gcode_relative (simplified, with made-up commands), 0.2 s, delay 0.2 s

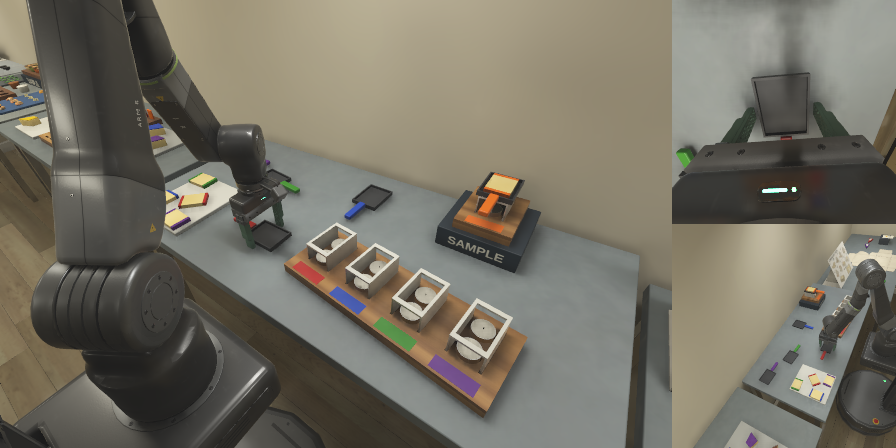R 390 132 16, 0 0 -100, -100 0 0, 83. Base. Camera 26 -385 512, 60 50 -62, 60 -80 -5

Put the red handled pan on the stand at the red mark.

G91 G1 X0.4 Y0.1 Z-0.2 A0.0 B0.0 C0.0 S62.7
